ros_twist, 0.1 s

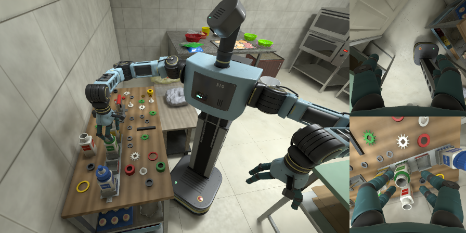R 465 -318 1062, 0 0 -100, 90 44 0, 52, tips 19 -34 131, 19 34 131, -19 34 131, -19 -34 131. L 362 340 1140, 0 0 -100, 0 -100 0, 112, tips 19 66 131, 19 -66 131, -19 -66 131, -19 66 131. Base. Camera 733 192 1628, -64 -39 -66, -56 83 5

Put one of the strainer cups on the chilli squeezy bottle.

right_twist: {linear: {x: 0.021, y: 0.209, z: -0.115}, angular: {x: -0.01, y: 0.01, z: -0.22}}
right_gripper: {position: 0.053}
right_thumb: {thumb_x: 0.000, thumb_y: 0.000, thumb_z: 0.000}
right_index: {index_x: 0.000, index_y: 0.000, index_z: 0.000}
right_middle: {middle_x: 0.000, middle_y: 0.000, middle_z: 0.000}
right_ring: {ring_x: 0.000, ring_y: 0.000, ring_z: 0.000}
left_twist: {linear: {x: 0.000, y: 0.000, z: 0.000}, angular: {x: 0.00, y: 0.00, z: 0.00}}
left_gripper: {position: 0.112}
left_thumb: {thumb_x: 0.000, thumb_y: 0.000, thumb_z: 0.000}
left_index: {index_x: 0.000, index_y: 0.000, index_z: 0.000}
left_middle: {middle_x: 0.000, middle_y: 0.000, middle_z: 0.000}
left_ring: {ring_x: 0.000, ring_y: 0.000, ring_z: 0.000}
cmd_vel: {linear: {x: 0.000, y: 0.000}, angular: {z: 0.00}}
